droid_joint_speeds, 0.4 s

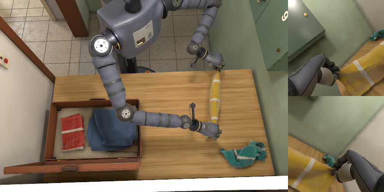R joints 63 20 -84 67 25 -14 46, 709 18 163, 39 30 -87, 69 53 50, 0, tips 17 36 124, 22 51 126, 6 49 125, -13 47 121, -27 49 109. L joints 30 62 -73 130 -21 -94 104, 454 315 164, 43 26 -86, -74 -44 -50, 0, tips 15 -39 124, 22 -53 126, 3 -50 127, -12 -47 122, -28 -49 109. Torso joints 799. Base. Camera 661 -430 1402, -28 21 -94, 65 76 -2

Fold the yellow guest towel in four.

[-0.05, 0.01, 0.05, 0.01, -0.06, 0.01, -0.01, 1.00, 0.000, 0.000, 0.000, 0.000, 0.000, 0.000, 0.000, 0.000, 0.000, 0.000, 0.000, 0.000, 0.000, 0.000, 0.000, -0.01, -0.02, -0.01, -0.01, -0.02, -0.01, 0.01, 1.00, 0.000, 0.000, 0.000, 0.000, 0.000, 0.000, 0.000, 0.000, 0.000, 0.000, 0.000, 0.000, 0.000, 0.000, 0.000, 0.000, 0.000, 0.000, 0.000]
